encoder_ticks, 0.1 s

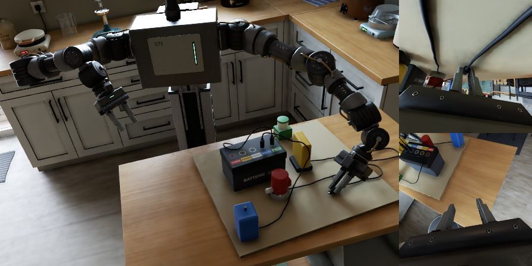R joints 97 48 -74 135 -70 -5 127, 478 -156 244, 38 50 -78, 79 -61 0, 50. L joints 80 52 -115 37 -28 62 48, 633 541 30, 38 -63 -68, 86 52 0, 13. Torso joints 735. Base. Camera 1507 230 939, -80 -11 -59, -5 99 -12
3157,2600,1201,3583,1253,1997,3488,50,2960,2642,736,2465,1726,2754,2592,13,735,0,0,2048

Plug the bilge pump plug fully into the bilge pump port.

3156,2601,1201,3584,1253,1997,3488,50,3030,2671,692,2520,1721,2748,2614,0,735,0,0,2048
